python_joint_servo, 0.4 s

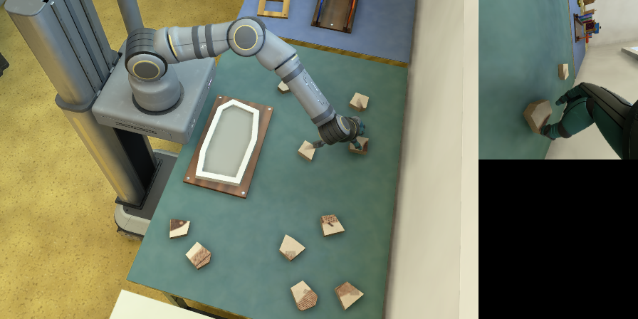R joints -20 71 -42 69 -74 -62 20, 659 69 41, 57 -1 -82, 1 100 0, 30, tips 13 11 105, 13 71 107, 5 37 61. Torso joints 568. Base. Camera 479 -628 1025, -13 47 -87, 96 27 0
arm.servo_j([-0.356, 1.234, -0.728, 1.212, -1.295, -1.081, 0.345])
arm.gripper.move(0.030)
arm.move_thumb(0.013, 0.011, 0.105)
arm.move_index(0.013, 0.071, 0.107)
arm.move_middle(0.005, 0.037, 0.061)
torso.move(0.568)
base.move(0.000, 0.000, 0.000)

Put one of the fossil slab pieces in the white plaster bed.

arm.servo_j([-0.348, 1.246, -0.722, 1.198, -1.288, -1.079, 0.338])
arm.gripper.move(0.036)
arm.move_thumb(0.013, 0.004, 0.104)
arm.move_index(0.013, 0.074, 0.105)
arm.move_middle(0.005, 0.037, 0.062)
